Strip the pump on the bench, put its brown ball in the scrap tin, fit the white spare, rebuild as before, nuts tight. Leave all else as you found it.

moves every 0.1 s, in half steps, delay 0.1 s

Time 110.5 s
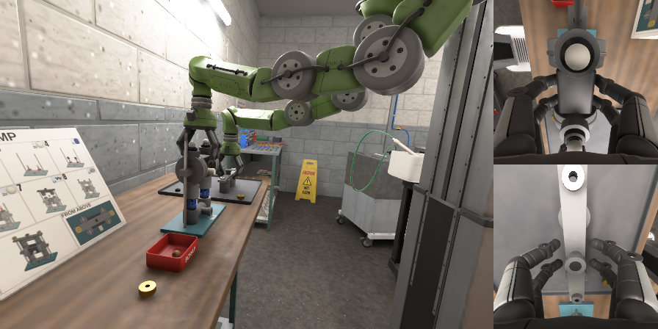C510 R483562519500600500598500482044t519470646i518530646m482530646r482470647e549491479 L466531434499600493401501517047t519531646i518468645m482468646r482531646e529475392

L503500497i499550473m499550475r499450472
L503498497i499550473m499550475r499450472
L503498497i499550473m499550475r499450472
hold
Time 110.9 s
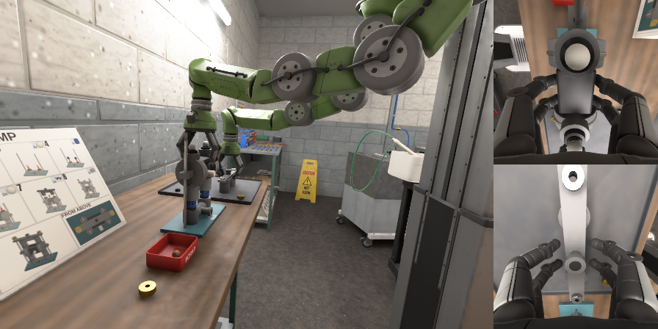C510 R483561519500600500598500482044t519470646i518530646m482530646r482470647e549491479 L466533434499600493401501517047t519531646i518468645m482468646r482531646e529476392

hold
hold
hold
L503496497
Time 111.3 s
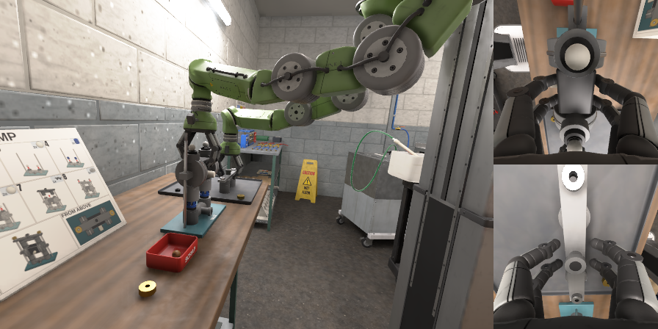C510 R483562519500600500598500482044t519470646i518530646m482530646r482470647e549491479 L466533434499600493401501517047t519531646i518468645m482468646r482531646e529476392

L503500497
L503504497502500501500
L503504497
L504504495
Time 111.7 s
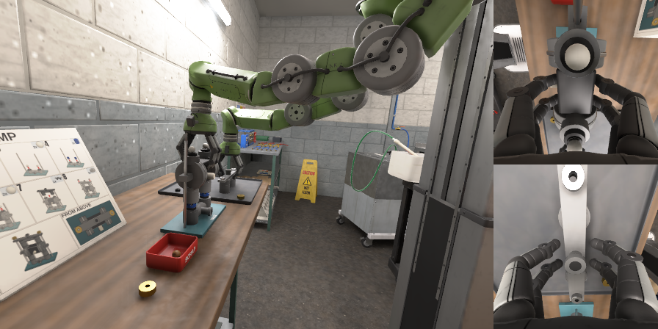C510 R483562519500600500598500482044t519470646i518530646m482530646r482470647e549491479 L466535434499600493401500517047t519531646i518468645m482468646r482531646e530477392

L503502497
L503502497
L503502497
L503504497
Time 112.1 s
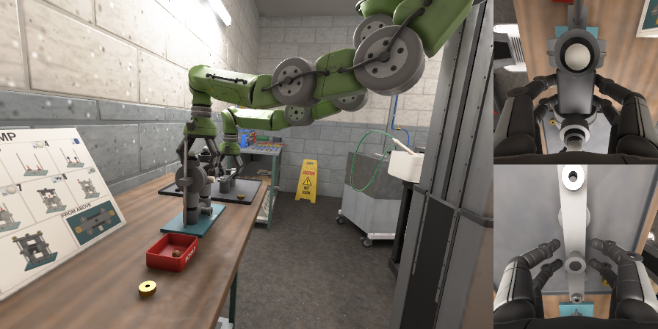C510 R483562519500600500598500482044t519470646i518530646m482530646r482470647e549491479 L466538434499600493401500517047t519531646i518468645m482468646r482531646e530479392

L503504497502500501500
L503502497
L503498497
hold
